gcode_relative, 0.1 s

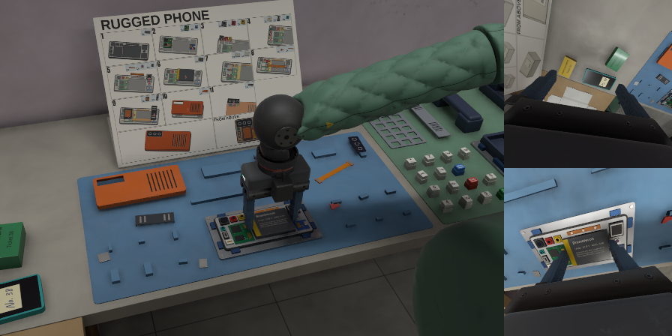R 645 -131 791, -1 1 -100, -16 -99 -1, 75. L 783 424 997, 0 0 -100, 0 -100 0, 110. Camera 34 266 1506, 67 -38 -64, -47 -88 4

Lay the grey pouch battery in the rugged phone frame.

T1 G91 G1 X-0.3 Y0.3 Z-0.4 A-0.1 B0.3 C-0.2 S71.4
